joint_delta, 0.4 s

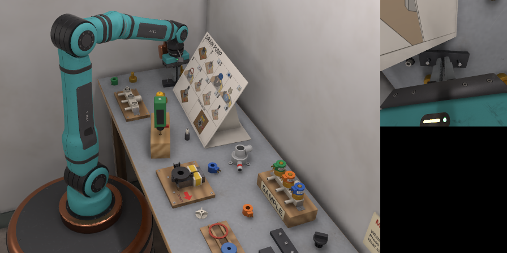R joints -4 -1 115 0 66 -66, 617 39 32, 0 0 -100, -94 34 0, 7. Camera -685 -1194 1112, 60 53 -60, 67 -74 2

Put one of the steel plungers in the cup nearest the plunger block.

R499493486500522499493
